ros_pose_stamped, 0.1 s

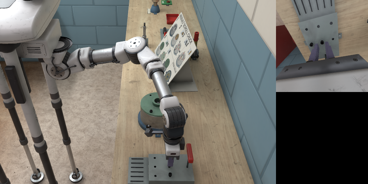R 715 -371 73, 1 0 -100, -1 100 0, 22. Base. Camera 610 -1055 957, -2 78 -63, 100 2 0
pose: {position: {x: 0.7151, y: -0.3712, z: 0.0727}, orientation: {x: -0.007, y: 1.000, z: -0.001, w: 0.003}}
gripper: {position: 0.0215}
base: {forward: 0.0000, left: 0.0000, turn_left: 0.000}

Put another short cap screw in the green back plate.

pose: {position: {x: 0.7156, y: -0.3707, z: 0.0652}, orientation: {x: -0.006, y: 1.000, z: -0.001, w: 0.003}}
